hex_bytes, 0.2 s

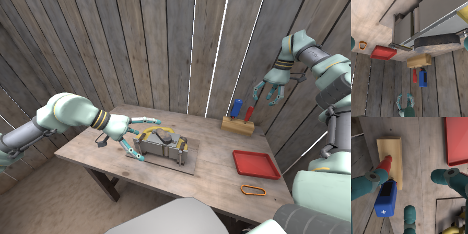R 455 279 532, -2 100 0, -79 -2 -61, 63, tips 0 -40 146, 34 20 146, -34 20 146. L -123 337 327, 66 71 26, -65 35 68, 142, tips 0 82 147, 71 -41 147, -71 -41 147. Base. Head -21 36. Camera 562, 0 59 81, 100 0 0

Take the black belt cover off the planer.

7FE7FC8058008008008E78008008008008008008008008007FD8038058008008000008008008008008008008008008008359B5694800800
